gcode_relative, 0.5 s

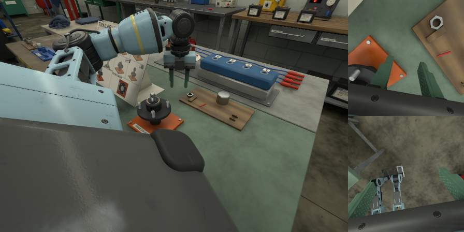R 444 -297 315, 0 0 -100, 0 -100 0, 110. L 395 572 119, -1 -1 -100, 91 -42 -1, 44. Base. Head 67 42. Camera 166 77 437, 29 69 -67, 92 -39 0

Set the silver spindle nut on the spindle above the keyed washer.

T2 G91 G1 X69.9 Y33.4 Z-49.2 A0.3 B0.1 C33.5 S43.7
